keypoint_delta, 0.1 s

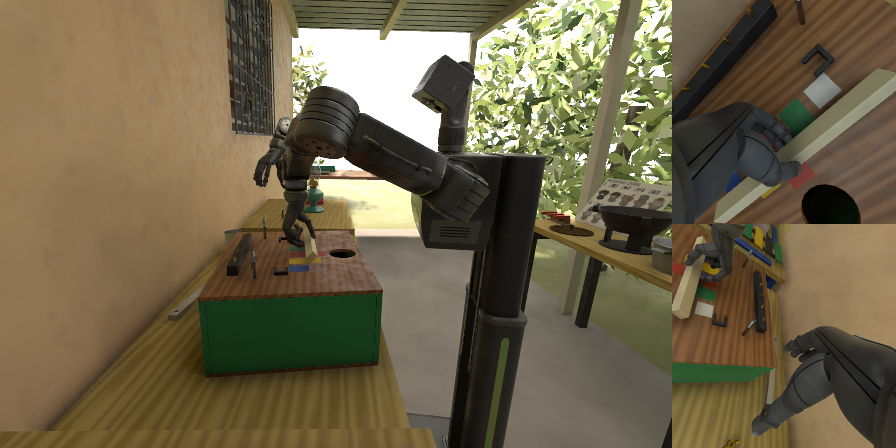R -215 145 1117, 0 100 1, -47 1 -88, 81, tips 13 -10 103, 18 89 104, 3 90 105, -11 90 102, -24 88 86. L -74 267 855, 60 79 9, 79 -61 8, 19, tips 13 -23 104, 20 -54 105, 5 -54 105, -9 -36 47, -18 -35 43. Base. Camera 1318, 0 25 97, 100 -2 0

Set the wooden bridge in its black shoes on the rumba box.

R500500500 L501502500488510498511491501t502477492i499510496m499511495r500500500l500500500
